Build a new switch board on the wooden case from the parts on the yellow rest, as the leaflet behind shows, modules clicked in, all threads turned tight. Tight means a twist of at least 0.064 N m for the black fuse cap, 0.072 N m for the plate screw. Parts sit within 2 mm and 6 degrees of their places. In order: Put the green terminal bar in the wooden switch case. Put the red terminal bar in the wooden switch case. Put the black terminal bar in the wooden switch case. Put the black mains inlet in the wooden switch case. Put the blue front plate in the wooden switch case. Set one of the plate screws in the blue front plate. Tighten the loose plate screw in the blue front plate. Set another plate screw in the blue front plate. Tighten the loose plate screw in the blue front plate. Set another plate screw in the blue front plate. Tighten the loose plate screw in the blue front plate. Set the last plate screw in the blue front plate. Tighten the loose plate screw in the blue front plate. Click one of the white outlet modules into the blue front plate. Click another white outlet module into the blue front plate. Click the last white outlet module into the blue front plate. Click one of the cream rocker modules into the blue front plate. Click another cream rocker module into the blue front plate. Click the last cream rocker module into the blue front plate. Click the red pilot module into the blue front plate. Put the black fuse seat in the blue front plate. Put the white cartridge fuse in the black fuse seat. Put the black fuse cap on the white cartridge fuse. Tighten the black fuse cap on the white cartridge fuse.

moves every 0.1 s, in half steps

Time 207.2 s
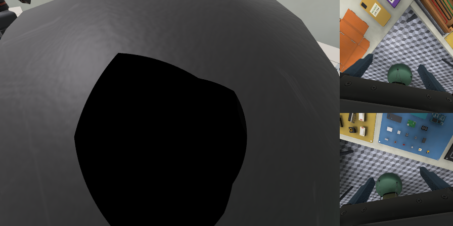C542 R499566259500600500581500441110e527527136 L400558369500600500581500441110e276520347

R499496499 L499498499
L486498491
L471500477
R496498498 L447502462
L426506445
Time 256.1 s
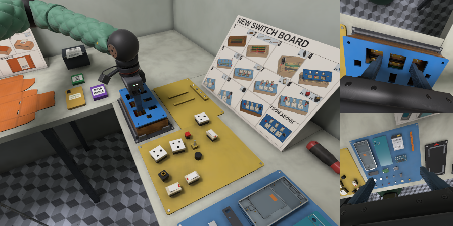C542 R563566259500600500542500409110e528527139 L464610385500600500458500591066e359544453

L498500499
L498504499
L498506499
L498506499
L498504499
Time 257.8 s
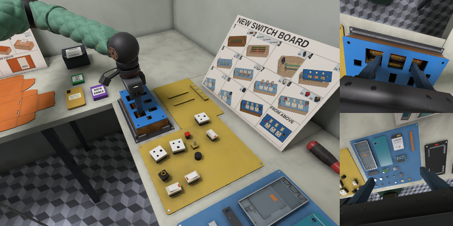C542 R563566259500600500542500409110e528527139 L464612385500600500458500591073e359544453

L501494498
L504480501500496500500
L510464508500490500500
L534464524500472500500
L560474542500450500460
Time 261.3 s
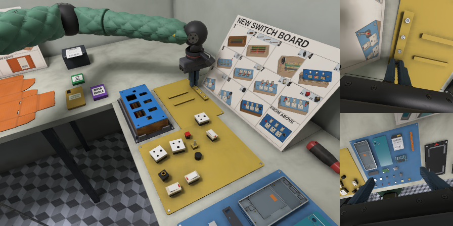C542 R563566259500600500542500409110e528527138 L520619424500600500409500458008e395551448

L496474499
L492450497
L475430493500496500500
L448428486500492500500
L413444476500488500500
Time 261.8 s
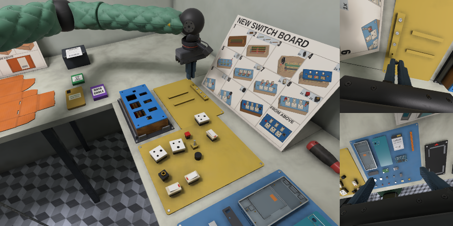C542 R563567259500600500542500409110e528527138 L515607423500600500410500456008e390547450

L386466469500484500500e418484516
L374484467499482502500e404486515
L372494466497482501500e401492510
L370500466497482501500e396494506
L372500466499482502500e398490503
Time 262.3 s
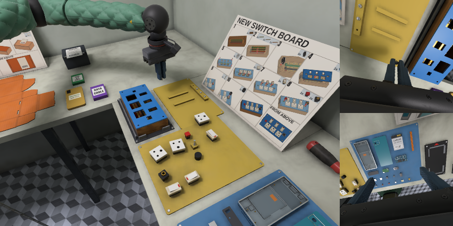C542 R563566259500600500542500409110e528527138 L484603415501600500418501443008e363543453

L368498465499482502500
L370498466499482502500
L378502468499482502500
L395504472499484502500
L427516479497490501500
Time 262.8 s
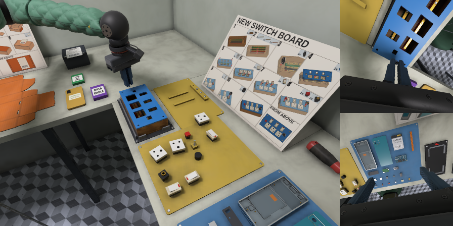C542 R563566259500600500542500409110e528527138 L453603407500600501428500431008e335539451

L460522488
L485518495500498500500
L495506496
hold
hold
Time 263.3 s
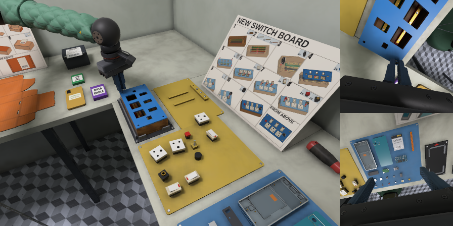C542 R563567259500600500542500409110e529527139 L447607406500600500429500429008e330539450

hold
L498500499
L497504501
L497506501
L498506499
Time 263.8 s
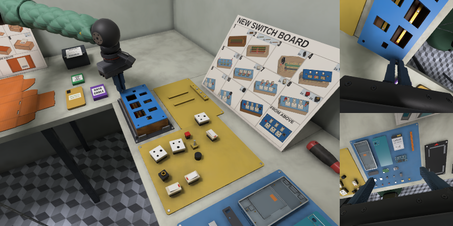C542 R563566259500600500542500409110e529527139 L447608406500600500429500429008e329539450

L499506497
L499506497
hold
L499496497
hold
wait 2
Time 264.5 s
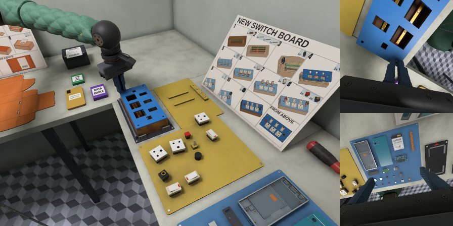C542 R563566259500600500542500409110e528527139 L447609406500600500429500429008e329539450

hold
hold
L498498499500546500500
L498498499500592500500
L498498499500612500500
L499498497500612500500
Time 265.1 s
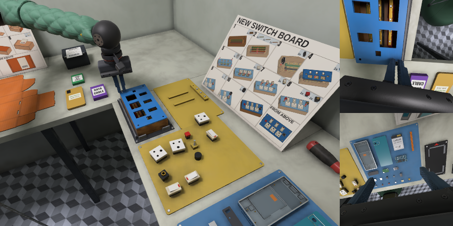C542 R563566259500600500542500409110e528527139 L447609406500600500402500482008e329539450

L499498497500616500500
L499498497500616500500
L499498497500616500500e511498504
L499498497500616500500
L499498497500616500500
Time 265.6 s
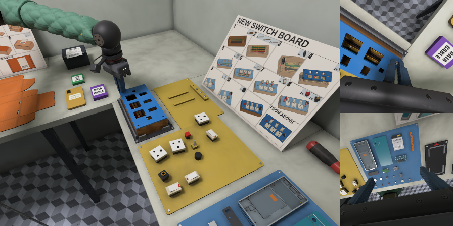C542 R563566259500600500542500409110e528527139 L447609406500600500434500576008e330539450

L499498497500612500500
L499498497500614500500
L499498497500616500500
L497498497500616500500
L496498499500614500500e509496503
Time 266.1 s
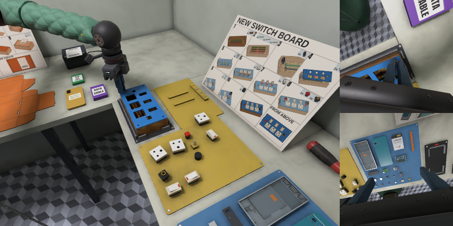C542 R563566259500600500542500409110e528527139 L447609406500600500530500595008e330540450

L496498499500612500500
L496498499500616500500
L496498499500614500500
L498498499500614500500
L498498499500612500500
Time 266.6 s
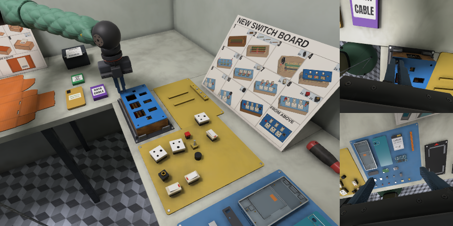C542 R563566259500600500542500409110e528527139 L447609405500600500597500524008e330539450

L498498499500614500500
L498496499500616500500
L497498501500614500500e509496503
L497498501500616500500
L497498501503614499500
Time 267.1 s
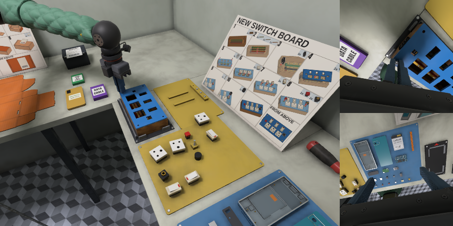C542 R563566259500600500542500409110e529527139 L447609405500600499570500428008e330538450

L498498499503616499500
L498498499500612500500
L498498499500612500500
L498496499500584500500
hold
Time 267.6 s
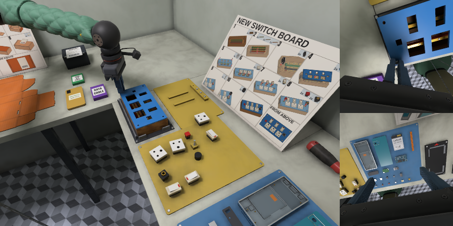C542 R563566259500600500542500409110e529527139 L447609406500600500494500400008e329539450

L498496499502510501500
hold
hold
L498496499500498500510
L498496499500498500506
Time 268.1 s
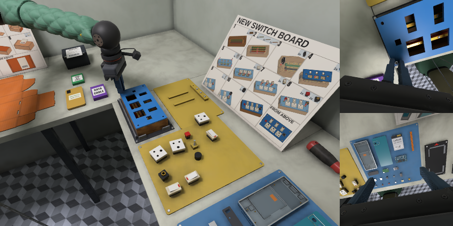C542 R563566259500600500542500409110e528527139 L447609406500600500490500401018e329539450

hold
hold
L501498498
hold
hold
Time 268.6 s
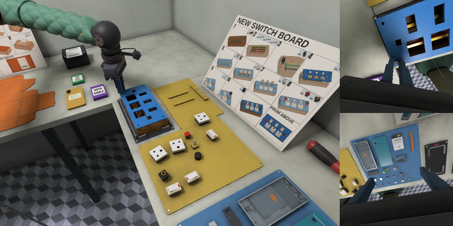C542 R563566259500600500542500409110e528527139 L447609406500600500490500401014e329539450

L499498497500468500500
L499498497500424500500e514500503
L499498497500398500500
L501498498500390500500
L499498497500388500500
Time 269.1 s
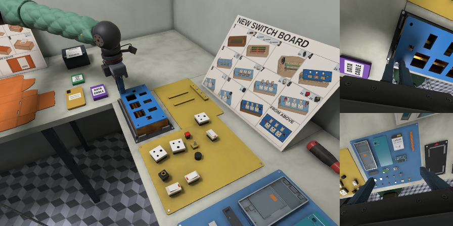C542 R563566259500600500542500409110e528527139 L447610406500600500560500420014e330539450

L499498497500388500500
L499496497500388500500
L499496497500388500500e514498503
L499498497500388500500
L500496500500388500500
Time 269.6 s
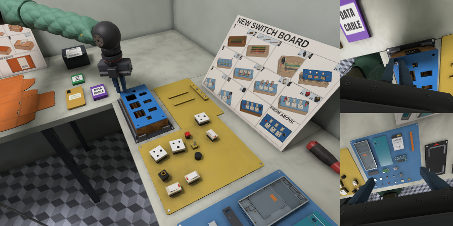C542 R563566259500600500542500409110e528527139 L447610406500600500600500507014e330538450

L498496499500388500500
L499498497500388500500
L499498497502388501500
L499496497502388501500
L499496497500388500500
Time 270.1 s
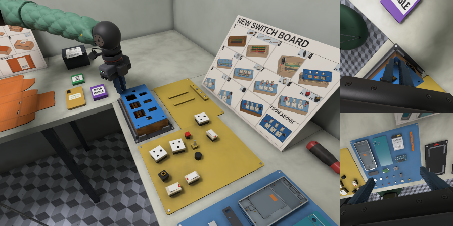C542 R563566259500600500542500409110e528527139 L447610406500600500547500588014e330539450

L499498497500388500500e509500503
L498496499500386500500
L498496499501388498500
L499498497500388500500
L499498497500386500500
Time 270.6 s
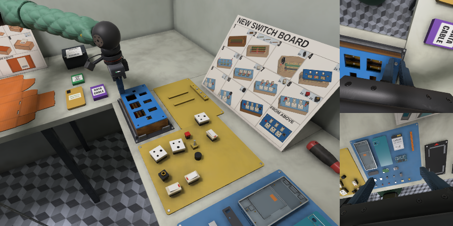C542 R563566259500600500542500409110e528527139 L447610406500600499450500587014e329539450

L501496498502388501500
L499496497502388501500e516500503
L499498497500390500500
L498496499500390500500
L498498499500386500500
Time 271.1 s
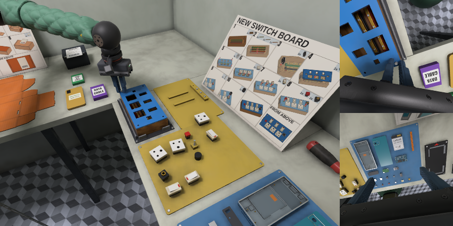C542 R563566259500600500542500409110e528527139 L447610406500600500400500505014e330539450

L499498497500386500500
L501496498500388500500
L499496497500408500500
L498496499500448500500
L498498499500486500486
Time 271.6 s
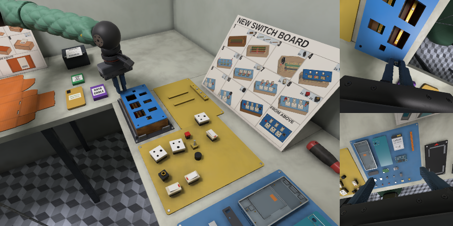C542 R563566259500600500542500409110e528527139 L447610406500600500422500437014e329540450

hold
hold
hold
L499498497500520500500
L499498497500562500500e514500503
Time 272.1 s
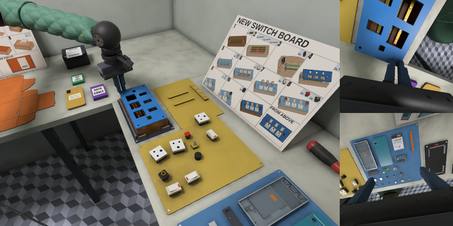C542 R563566259500600500542500409110e528527139 L447610406500600500416500446008e329540450

L499498497500596500500
L499498497500610500500
L499498497500612500500
L499498497500614500500
L499498497500610500500e511498504
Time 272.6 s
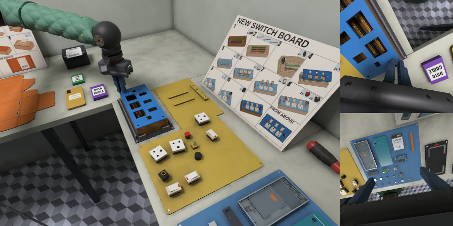C542 R563566259500600500542500409110e528527139 L447610406500600500408500540008e330540450

L497498497500610500500
L497498497500612500500
L497498497500612500500
L496498499500612500500
L496498499500614500500
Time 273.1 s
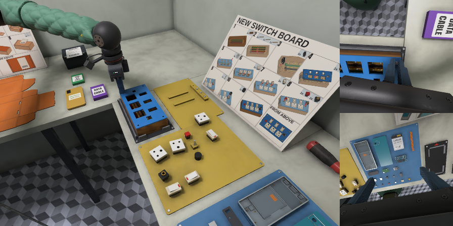C542 R563566259500600500542500409110e528527139 L447610406500600500484500599008e330539450

L496498499500612500500
L496498499500612500500e512500502
L496498499500612500500
L496498499500612500500
L496498501500612500500
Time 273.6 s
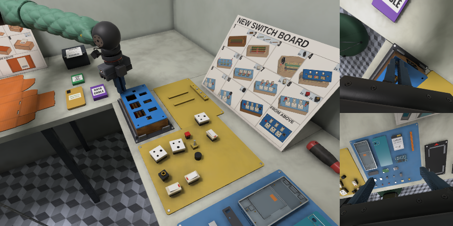C542 R563566259500600500542500409110e528527139 L447610405501600500575500566008e329539450

L497498501502614501500
L497498501502612501500
L497498501502614501500e511498504
L497498501500610500500
L497498501502612501500
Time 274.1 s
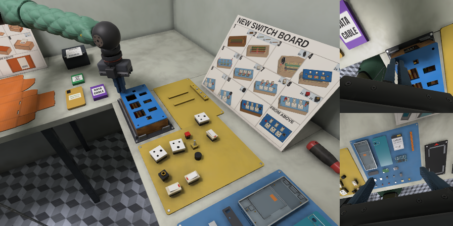C542 R563566259500600500542500409110e528527139 L447610405500600499596500472008e330538450

L497498501502612501500
L499498502502610501500
L500498500500612500500
L500498500500614500500
L500498500500612500500e511498504
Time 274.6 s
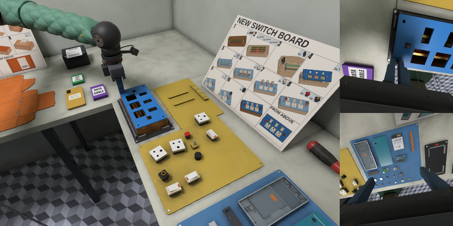C542 R563566259500600500542500409110e529527139 L447610406500600500528500404008e330539450

L500498500500600500500
L500498500501564498500
hold
hold
L499498497502500501510
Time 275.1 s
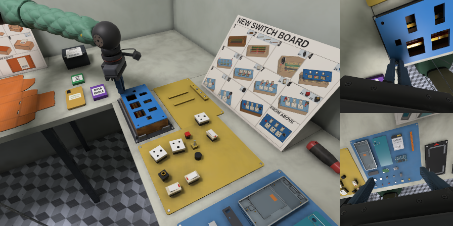C542 R563566259500600500542500409110e528527139 L447610406500600500490500400008e330538450

L499498497502500501506
hold
hold
L498496499
hold
hold
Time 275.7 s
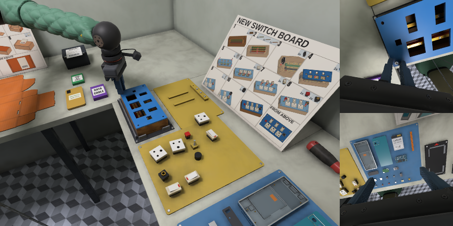C542 R563566259500600500542500409110e528527139 L447610406500600500490500400018e330538450

hold
hold
L499496497500472500500
L499496497500428500500
L499498497500398500500
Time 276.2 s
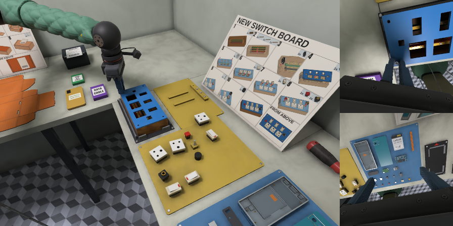C542 R563566259500600500542500409110e528527139 L447610406500600500513500401014e330539450

L499498497500388500500
L501496498500388500500
L499496497500386500500e511496504
L499498497501388498500
L498496499501388498500
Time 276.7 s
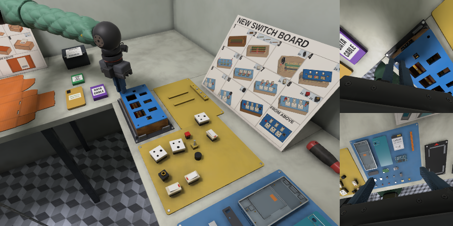C542 R563567259500600500542500409110e528528139 L447610406500600500586500449014e330538450

L498498499500388500500
L498496499500390500500
L501496498500388500500
L499498497500388500500
L499498497500388500500
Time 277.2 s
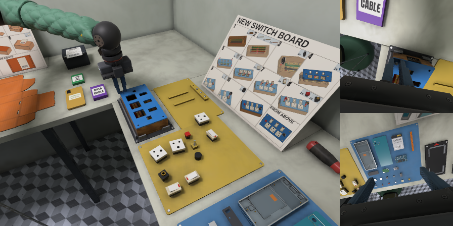C542 R563566259500600500542500409110e528527139 L447610406500600500589500546014e330539450

L499496497500390500500
L499496497500388500500e514498503
L499496497500388500500
L499496497500386500500
L497500497500388500500
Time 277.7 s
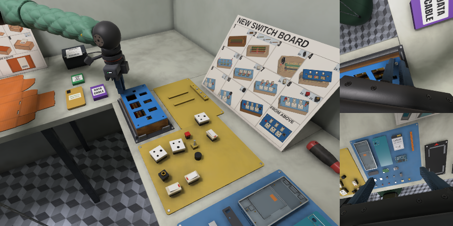C542 R563566259500600500542500409110e528527139 L447610406500600499499501600014e330539450

L498498499502390501500
L500496500502388501500
L501496498500388500500
L499496497500386500500
L499498497500388500500e509500503
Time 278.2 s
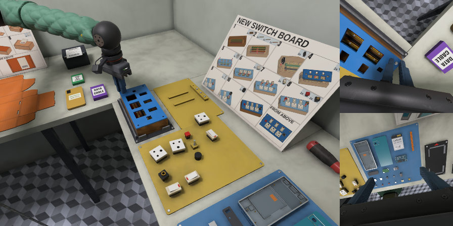C542 R563566259500600500542500409110e528527139 L447610406500600500415500553014e330540450

L499498497500388500500
L498496499500388500500
L498498499500388500500
L499496497502388501500
L499498497500402500500
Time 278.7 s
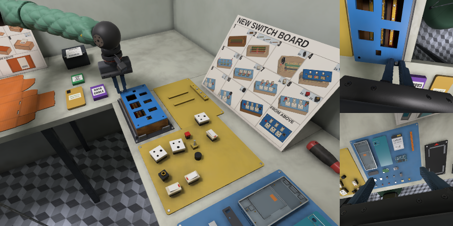C542 R563566259500600500542500409110e528527139 L447610406500600500410500457014e329540450

L499498497500446500500
L498496499500482500486
hold
hold
hold
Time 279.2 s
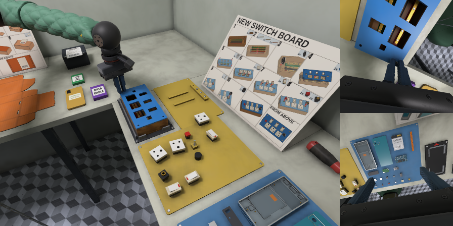C542 R563566259500600500542500409110e528527139 L447610406500600500423500436008e329540450

L499498497500518500500
L499498497500558500500e514500503
L499498497500594500500
L499498497500610500500
L499498497500614500500
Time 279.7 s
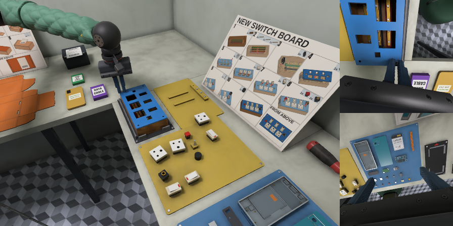C542 R563566259500600500542500409110e528527139 L447610406500600500401500487008e330540450

L499498497500614500500
L499498497500614500500e511500504
L497498497500612500500
L497498497500614500500
L497498497500612500500
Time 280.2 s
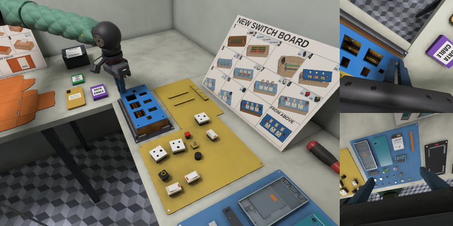C542 R563566259500600500542500409110e528527139 L447610406500600500437500578008e330539450

L496498499500612500500
L496498499500612500500
L496498499500610500500e509496503
L496498499500612500500
L496498499500614500500
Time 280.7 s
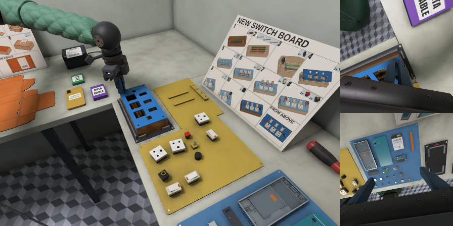C542 R563566259500600500542500409110e528527139 L448610405501600500532500595008e330539450

L496498501502610501500
L496498501502610501500
L496498501502612501500
L497498501500612500500
L497498501500612500500
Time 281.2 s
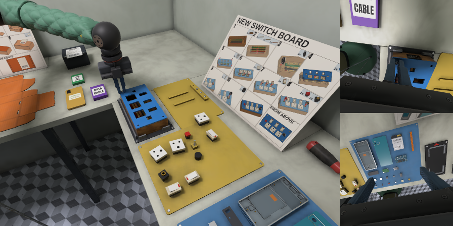C542 R563566259500600500542500409110e528527139 L447610405501600500597500524008e329539450

L497498501502612501500e511498504
L497498501502610501500
L499498502502612501500
L499498502502612501500
L499498502502612501500
